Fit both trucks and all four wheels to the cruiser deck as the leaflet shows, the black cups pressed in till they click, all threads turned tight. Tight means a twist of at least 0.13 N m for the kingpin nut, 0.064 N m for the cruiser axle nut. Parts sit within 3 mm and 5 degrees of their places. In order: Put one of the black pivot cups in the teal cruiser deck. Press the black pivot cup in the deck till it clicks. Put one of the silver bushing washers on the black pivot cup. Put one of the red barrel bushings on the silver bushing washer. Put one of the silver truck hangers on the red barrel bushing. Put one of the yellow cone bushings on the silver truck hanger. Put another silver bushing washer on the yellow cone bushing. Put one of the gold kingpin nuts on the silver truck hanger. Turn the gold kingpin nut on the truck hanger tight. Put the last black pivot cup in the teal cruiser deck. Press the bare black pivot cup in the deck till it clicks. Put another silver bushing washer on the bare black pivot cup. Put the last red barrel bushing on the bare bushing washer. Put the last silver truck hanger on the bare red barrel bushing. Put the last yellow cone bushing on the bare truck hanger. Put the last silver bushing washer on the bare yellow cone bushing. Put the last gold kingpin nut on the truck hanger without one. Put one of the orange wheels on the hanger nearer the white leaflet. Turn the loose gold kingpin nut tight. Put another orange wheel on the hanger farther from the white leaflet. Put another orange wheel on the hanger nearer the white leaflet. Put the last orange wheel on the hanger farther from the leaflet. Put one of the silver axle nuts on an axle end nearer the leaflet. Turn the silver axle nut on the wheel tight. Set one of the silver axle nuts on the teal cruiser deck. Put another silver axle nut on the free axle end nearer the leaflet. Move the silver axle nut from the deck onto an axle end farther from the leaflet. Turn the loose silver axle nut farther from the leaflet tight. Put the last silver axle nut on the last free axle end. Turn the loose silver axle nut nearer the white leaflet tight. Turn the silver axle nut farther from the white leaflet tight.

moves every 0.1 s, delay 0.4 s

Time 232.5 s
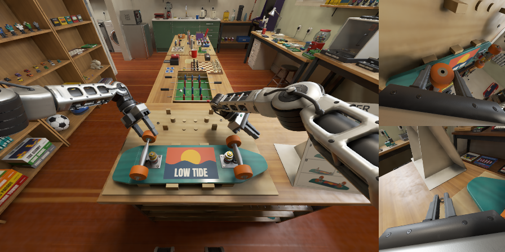C545 R575603341576547455449499414012e561541309 L464599335556567451576436498052e407536299 E500545

hold
L500500498499500500510
hold
hold
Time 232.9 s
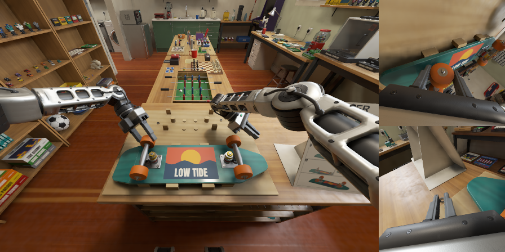C545 R575603341576547455449499414012e561541309 L464599329556568452576436498053e402535296 E500545

hold
L498498501
L490487509
L482477517
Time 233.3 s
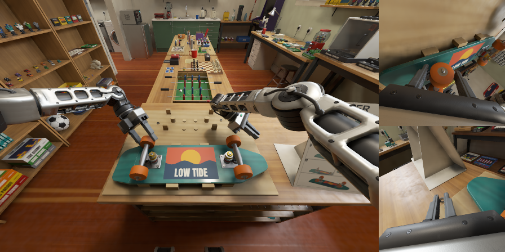C545 R575603341576547455449499414012e561541309 L464599328556567452576436499063e402535295 E500545

L486482513
L494494504
L499500500
hold
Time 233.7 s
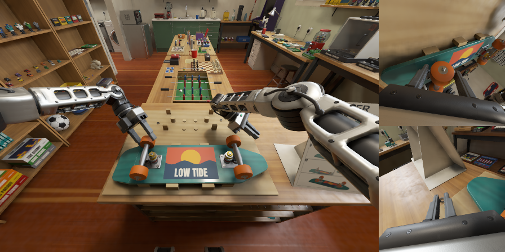C545 R575603341576547455449499414012e561541309 L462597330556567452576436499063e402534295 E500545

hold
hold
R496496500491495511500
R492492500482490523500
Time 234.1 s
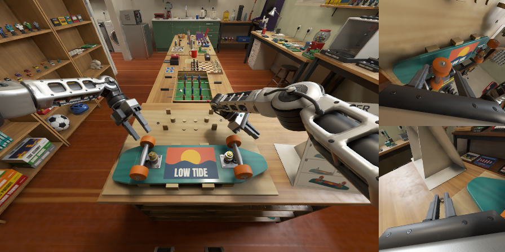C545 R575603341576547455449499414012e561541309 L458592333556567452576435499063e402533296 E500545

R487489500476485532500
R483488499473481538500
R481488500473477541500
R480488500476474542500
R479489500479472542500
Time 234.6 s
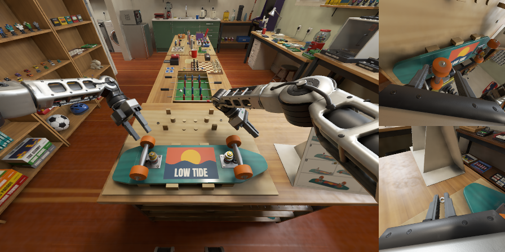C545 R572600341567558453467467412012e566536310 L458592333556567452576436499063e402533296 E500545

R478490500482470542500
R477491501486468542500e513488497 Le500500501
R476492501489467542500e512488496
R476493500493466542500e516497496
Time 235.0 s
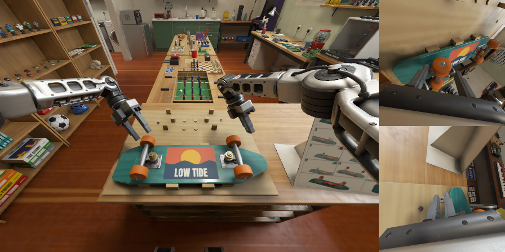C545 R564595341546573450522436427012e571532309 L458592333556567452576436499063e402533296 E500545

R476496499496466540500e517502495
R481499498499472532500e514506497
R486501499500481522500e509506497
R493502499500490511500
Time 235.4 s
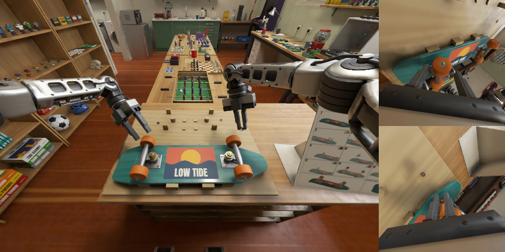C545 R554591341520585451585460465012e577527308 L458592333556567452576435499063e402533296 E500545

R498501500500497504500
R500500500
hold
R500502500
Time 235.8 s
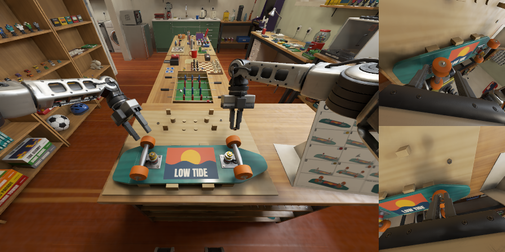C545 R546591340501588453600500501012e583529306 L458592333556567452576436499063e402533296 E500545

R497513497
R495523494500501499500
R496518494
R498508496
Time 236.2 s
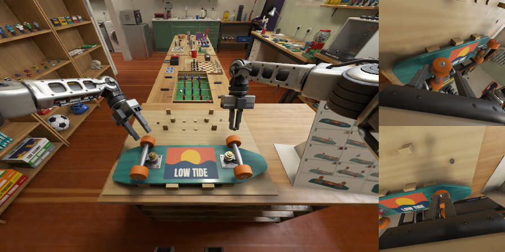C545 R546591340500588453600501501012e584530306 L458592333556567452576436499063e402533296 E500545

R500502497
hold
R500500500
hold
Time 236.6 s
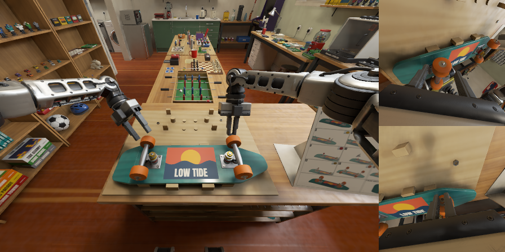C545 R545598338500588453600500500012e583533305 L458592333556567452576436499063e402532296 E500545

hold
hold
R500500499
R500500497
R500501497
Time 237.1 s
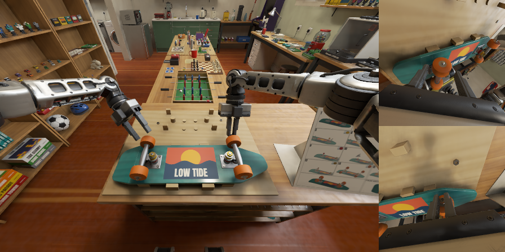C545 R545598338500588453600500500012e584533305 L458592333556567452576436499063e402532296 E500545

R500501497
R500501497
R500500498
R500500498
R501500498500500498500
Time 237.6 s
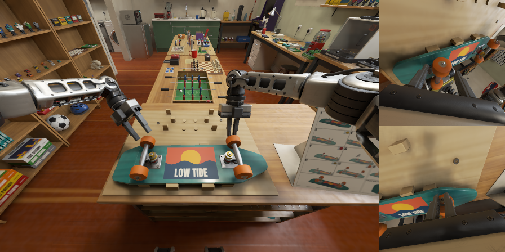C545 R545598337500588453600500500012e585533305 L458592333556567452576436499063e402532296 E500545

R501500498500500489500
R501500499500500478500
R501499499499500473500
R501499500500500474500
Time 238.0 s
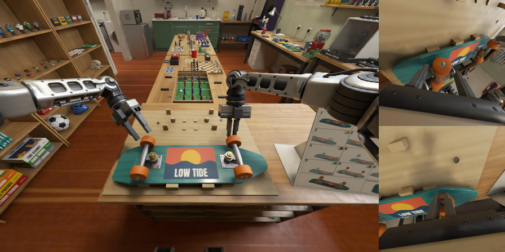C545 R545599336501589453600499500012e585533305 L458592333556567452576436499063e402532296 E500545

R501499502500500483500
R500499505
hold
hold
